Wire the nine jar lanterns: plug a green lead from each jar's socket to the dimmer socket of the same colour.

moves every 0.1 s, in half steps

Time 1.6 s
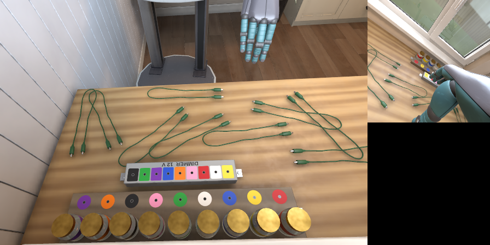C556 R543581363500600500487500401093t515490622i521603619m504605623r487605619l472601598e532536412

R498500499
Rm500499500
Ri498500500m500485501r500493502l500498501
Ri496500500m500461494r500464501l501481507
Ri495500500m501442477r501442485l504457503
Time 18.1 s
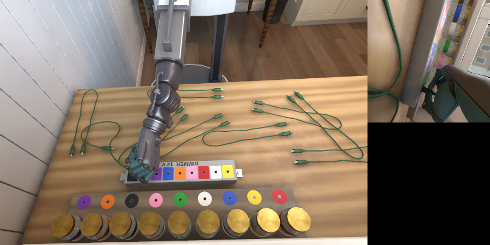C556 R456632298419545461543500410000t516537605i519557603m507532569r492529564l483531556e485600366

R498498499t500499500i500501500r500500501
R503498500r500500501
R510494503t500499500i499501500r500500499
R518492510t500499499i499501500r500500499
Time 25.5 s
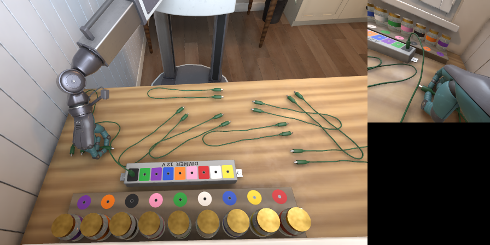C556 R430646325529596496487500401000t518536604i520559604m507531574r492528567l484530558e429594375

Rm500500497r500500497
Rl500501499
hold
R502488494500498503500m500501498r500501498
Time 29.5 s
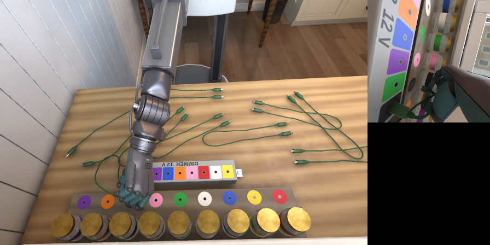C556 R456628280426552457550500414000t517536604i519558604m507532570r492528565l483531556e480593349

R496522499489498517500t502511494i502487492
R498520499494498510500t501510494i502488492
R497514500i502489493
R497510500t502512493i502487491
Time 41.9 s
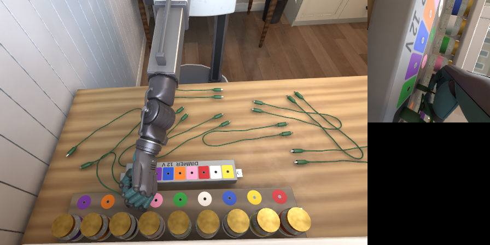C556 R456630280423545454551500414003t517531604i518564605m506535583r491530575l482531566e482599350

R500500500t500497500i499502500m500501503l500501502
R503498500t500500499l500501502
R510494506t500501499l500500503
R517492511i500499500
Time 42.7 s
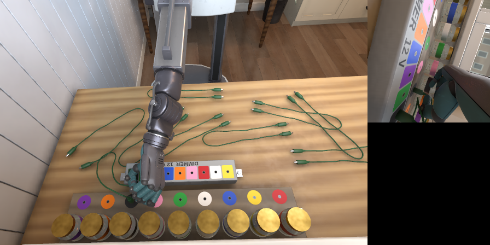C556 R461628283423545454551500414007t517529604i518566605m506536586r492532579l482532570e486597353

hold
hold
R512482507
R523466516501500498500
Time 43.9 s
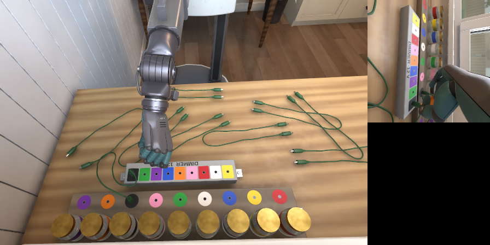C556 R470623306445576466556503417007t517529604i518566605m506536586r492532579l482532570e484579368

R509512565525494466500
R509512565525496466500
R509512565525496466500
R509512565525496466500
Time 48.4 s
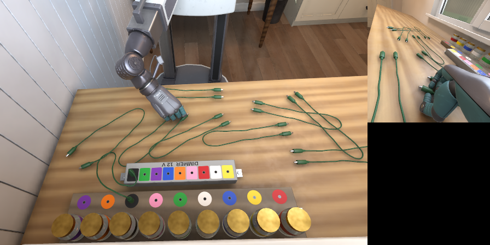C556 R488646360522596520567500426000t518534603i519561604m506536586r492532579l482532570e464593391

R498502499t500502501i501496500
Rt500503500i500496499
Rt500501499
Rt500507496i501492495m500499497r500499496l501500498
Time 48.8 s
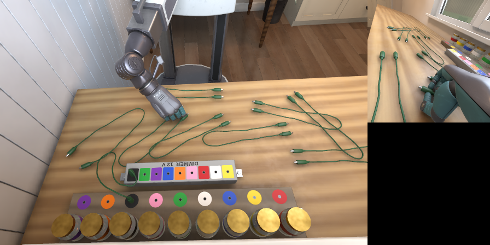C556 R488646360522596520567500426000t518534604i519559604m506536586r492532579l482532570e464593391

Rt501513492i503487491m500498496l501499496
Rt501512493i502488492m500498496r500499496
Rt501510494i502491494m500498496r500499496l501499496
R498498496t500505497i500495498m500498496r500499496l502500496
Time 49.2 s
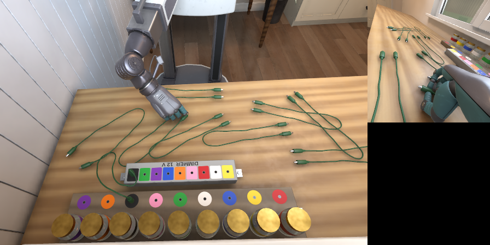C556 R488646360522596520567500426000t518536604i521557603m506534581r492530574l483531565e464593391

R494476482497502503500t500506496i499494497m500499496r500499496l501500496
R489454467494502508500t500504496i500495497m501499496r500499496l501500496
R483450452487504518500m501499496r500499496l500499496
R480460446482508524500t500503497m500499496r500499496l500500496
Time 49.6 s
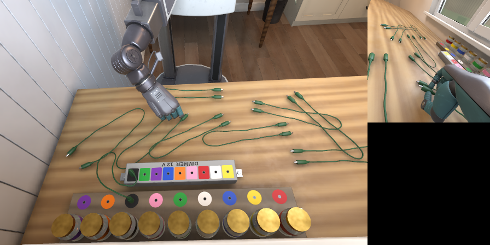C556 R485638352513598514565502424000t518537603i519559604m507532576r492529570l484531560e464586388

R479468441478508529500t500504497i501493496m500499496r500499496
R479474441480508530500t500505496i502491495m500499496r500499496
R478478440480508530500t500507495i502490494r500500496l500500499
R478480440477508530500t500509494i502489493m500500497
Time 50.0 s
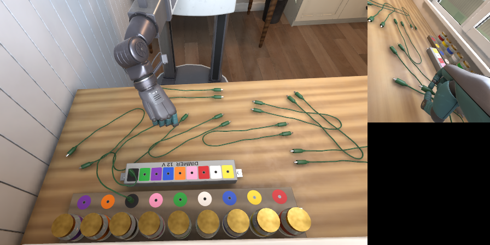C556 R480633339493600499560504420000t518537603i519558604m507531572r492528566l483531557e469579384

R479480438477508530500t501510493i503487492m500501498r500500497
R479482438479510532500t501512492i503486491r500500497
R479482438479508532500m500501499
R478484440477508530500
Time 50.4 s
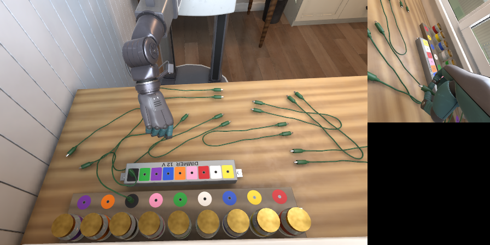C556 R474628326470594486554504416000t519537604i519558603m507532570r492528564l483531556e475576379

R477484437477508530500
R477484437479508532500
R477486437479508532500
R477488437479508532500
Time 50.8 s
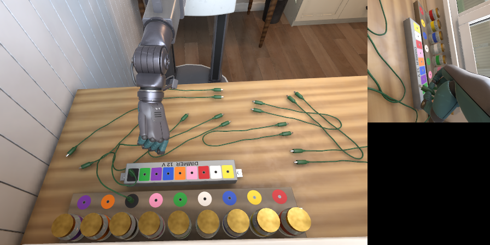C556 R469624313450583475548503412000t519537604i519558603m507533570r492528564l483531556e481577373

R479490438480508530500
R481492442480508527500
R481498448484506523500
R485502456487504518500
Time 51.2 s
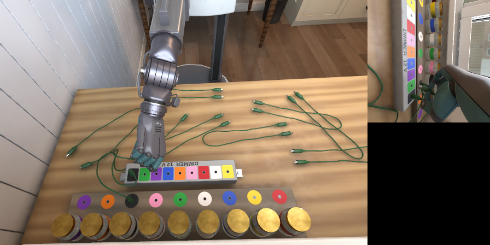C556 R464622301435569469543501410000t519537604i519558603m507533570r492528564l483531556e485581366

R489504473t500510492i502489493
Rt500509493i502490494
R497502497499500502500t499504496i501495497m500500499l501500500
hold
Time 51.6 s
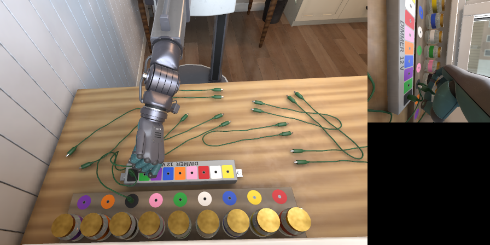C556 R463623299432566468543500410000t518537604i521559604m507533570r492528564l483531556e486583363

Ri499495497
Rt500503496
hold
hold
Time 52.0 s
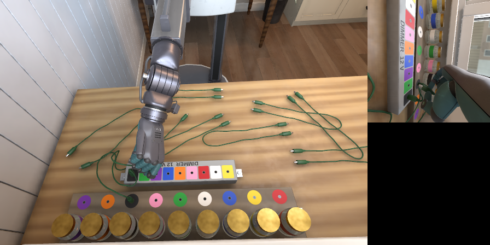C556 R463623299432566468543500410000t518537603i519559604m507532570r492528564l483531556e486584363

hold
hold
R496512499495500512500t499504497i501492496m500500501l500500501
R494524498488500524500
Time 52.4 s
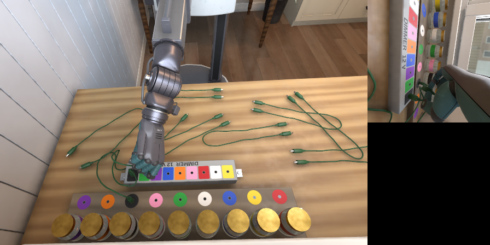C556 R463624298428561466543500410000t518537603i519559604m507532570r492528564l483531556e486585363

R495526496485500527500t499506496i501491495
R497524497488500524500t500505496
R497520497492498516500
R497518497495498512500
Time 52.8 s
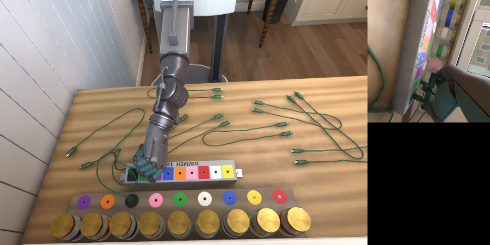C556 R462628298421547462543500410000t518537603i519559604m507532570r492528564l483531556e490595365

R497514497
R498510499
R502508501
R506506505
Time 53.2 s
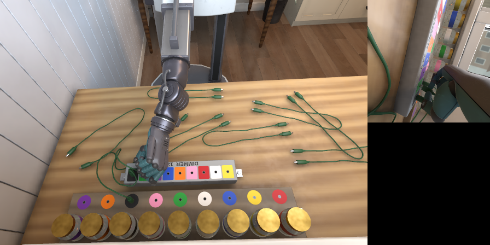C556 R462630298420546461543500410000t518537603i519559604m507532570r492528564l483531556e490598365

R509506505t500506496i502491495
R509508505t500508494i502489493
Rt501510493i503487492
R500508500t502512492i503485491
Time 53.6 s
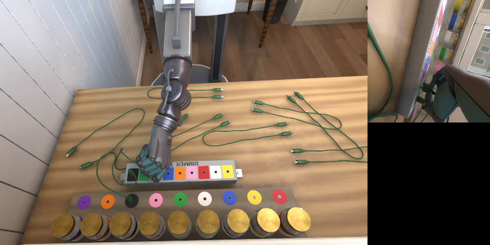C556 R464631299420546461543500410000t517537603i519558603m507532570r492528564l483531556e492599366

Rt503514490i504484489
Rt503516488i504483488
hold
hold
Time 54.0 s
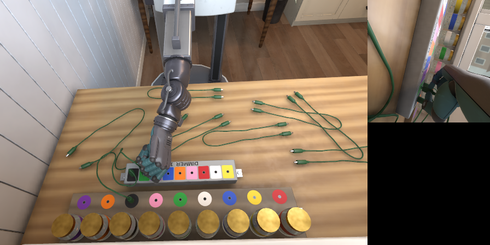C556 R464631299420546461543500410000t517537603i519558603m507532570r492528564l483531556e492599366

R500510500t504522482i505479483
R502514501t505523480i506478481
R498518499t505526478i506475479
R493520496t506526477
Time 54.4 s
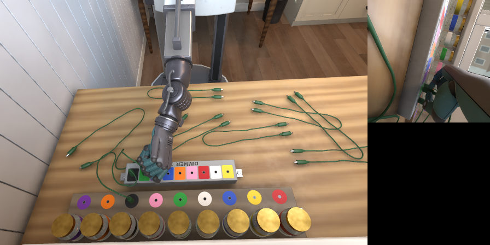C556 R464632299420546461543500410000t516538604i519558603m507532570r492528564l483531556e492600366

R493520496
R496516499
R497516500i507475477m500500499
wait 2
R497508500
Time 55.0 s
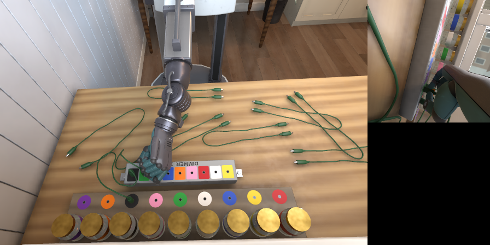C556 R464633299420546461543500410000t515539604i519558603m507532570r492528564l483531556e492601366

R497500500
R497496500
R497496500
hold
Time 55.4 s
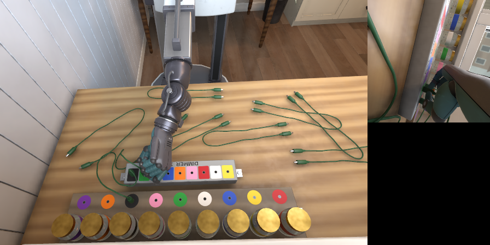C556 R464633299420546462543500410000t516538604i519558603m507532569r492528564l483531556e492600366

hold
Rt502515489i503485490r500500499
R498500499t499500500i500501500r500500501
R500498500t500499500r499500500
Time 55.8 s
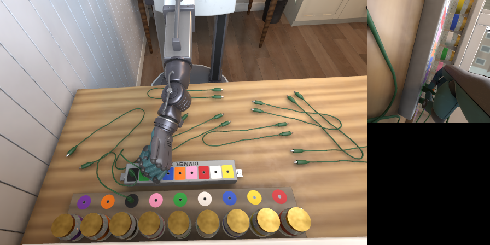C556 R464632299420546461543500410000t516538604i519558603m507532569r492528564l483531556e492600366

R502498501t500499500r500500499
R509494505t500499499i499500500r500500499
R519492508t500498499i500501500
R522492511t500495500i499504501m500500503r500500502l500500502
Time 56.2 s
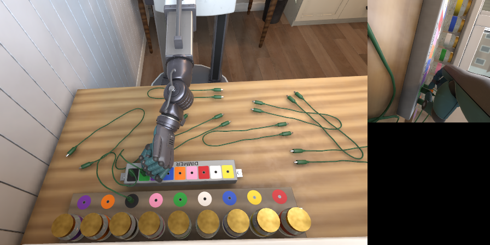C556 R466631300420546461543500410000t516536604i519560604m507532569r492528564l483531557e494599367

R521492509t501493501i499506501r499501505l500499505
R512496505m499502511r499501506l500501507
Rt501497500m499501507r499502510l500501510
Rm499503511
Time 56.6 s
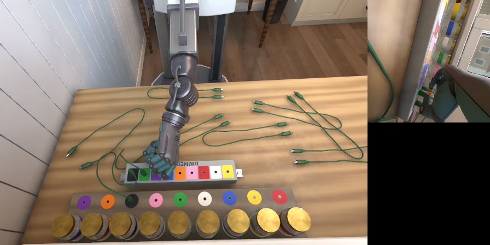C556 R469630301420546461543500410005t517530605i518566605m506533578r492529571l482531563e496598369

Rm500502507r500502506l500501505
R502498501m500503507l500501502
R512484507m500501503l500501502
R521468512m500501502r500500501l500501503
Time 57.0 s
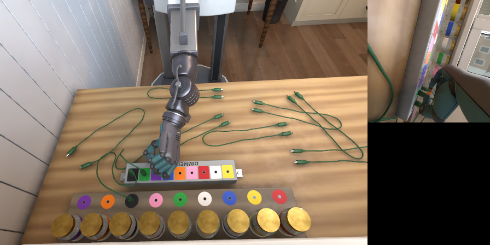C556 R470629302420546461543500410006t517529604i518566605m506536585r492531577l482532568e497597369

R521464515505498494500
R517468517512496486500
R512480520515494482500
R508490525517494480500m500500501
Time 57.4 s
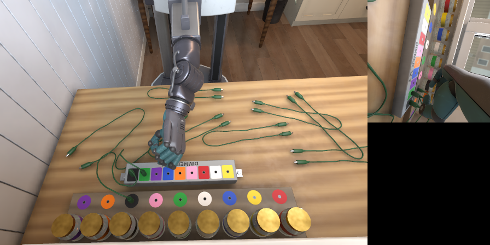C556 R474623306425554463546503411007t517529604i518566605m506536586r492531578l482532570e498587372

R505498528516492477500
R504502529519492474500
R506502534522492474500
R506504536523490472500
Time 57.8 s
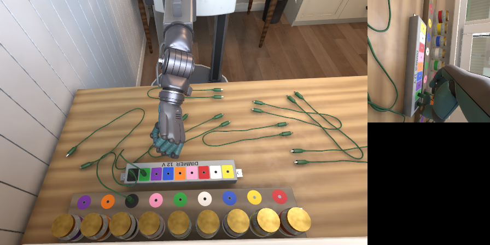C556 R476624312437571467551506414007t517529604i518566605m506536587r492531578l482532570e493581375

R506508536524490471500
R506508536523490470500
R506508536524490471500
R505508538524490471500
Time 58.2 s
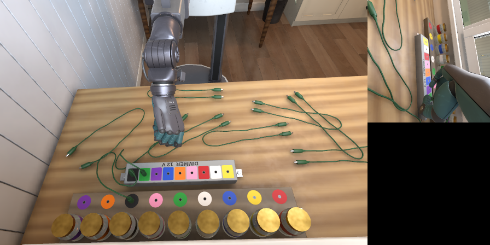C556 R479626321456586476559508420007t517529604i518566605m506536587r492531578l482532570e485576377

R505510538524490471500
R503510537524490471500
R506510536526490469500
R506512536526490469500
